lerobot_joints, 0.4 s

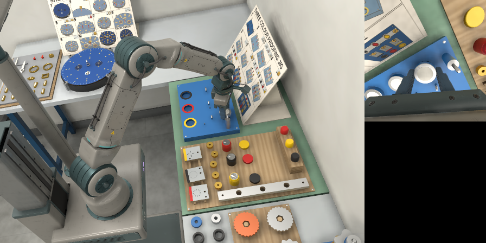R joints -40 38 -10 95 8 47 52, 516 298 51, 0 0 -100, -42 -91 -1, 45. Torso joints 462. Base. Camera 400 -576 1037, -4 66 -75, 99 -10 -14
{"j1.pos": -40.1, "j2.pos": 37.8, "j3.pos": -9.7, "j4.pos": 95.5, "j5.pos": 8.3, "j6.pos": 47.1, "j7.pos": 51.8, "grip.pos": 41, "t1.pos": 462.0, "forward.pos": 0.0, "left.pos": 0.0, "turn_left.pos": 0.0}

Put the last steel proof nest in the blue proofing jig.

{"j1.pos": -39.9, "j2.pos": 38.7, "j3.pos": -9.5, "j4.pos": 95.9, "j5.pos": 8.4, "j6.pos": 45.8, "j7.pos": 51.6, "grip.pos": 32, "t1.pos": 462.1, "forward.pos": 0.0, "left.pos": 0.0, "turn_left.pos": 0.0}
